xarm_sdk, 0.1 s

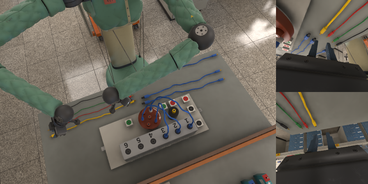R 688 -583 969, 5 -60 -80, 100 7 0, 27. L 636 -134 952, -19 41 -89, -90 -43 0, 27. Base. Camera 1082 -183 1952, -42 10 -90, 35 93 -6
right.set_servo_cartesian([688.2, -583.1, 968.7, 179.9, 37.3, 94.2])
right.set_gripper_position(212)
left.set_servo_cartesian([635.7, -133.8, 952.4, -179.9, 27.1, -64.7])
left.set_gripper_position(211)
base.move(0.0, 0.0, 0.0)

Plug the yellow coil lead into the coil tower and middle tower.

right.set_servo_cartesian([676.3, -596.5, 957.7, 180.2, 40.0, 94.4])
left.set_servo_cartesian([634.3, -133.6, 945.8, -179.8, 33.1, -71.8])
